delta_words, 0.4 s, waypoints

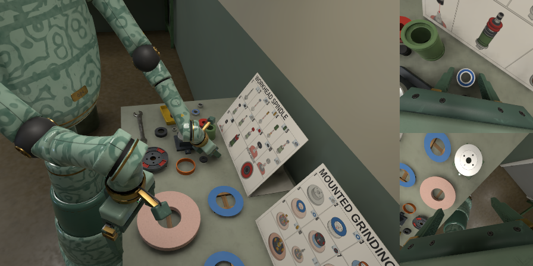R -109 532 296, 0 100 0, -39 0 -92, 110. L 101 792 783, 47 81 36, 59 1 -80, 56. Base. Camera 811, 4 67 75, 100 -6 0

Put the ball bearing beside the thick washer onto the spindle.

R right 0 L right 0 tipaway 0 close 40
